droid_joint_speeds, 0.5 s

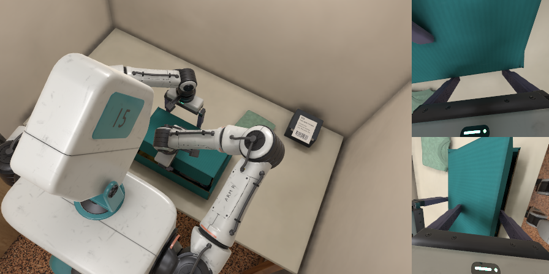R joints 112 4 -122 115 79 -60 22, 402 -3 121, 33 0 -94, -94 0 -33, 113. L joints 84 10 -100 59 90 -77 50, 564 68 65, 1 0 -100, -1 100 0, 128. Torso joints 403. Base. Camera -39 -230 1179, 46 14 -88, 48 -87 11

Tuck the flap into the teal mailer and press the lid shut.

[-0.09, 0.04, 0.01, -0.16, 0.20, 0.03, -0.28, 0.12, 0.00, 0.00, 0.00, 0.00, 0.00, 0.00, 0.00, 0.00, 0.000, 0.000, 0.000, 0.000]
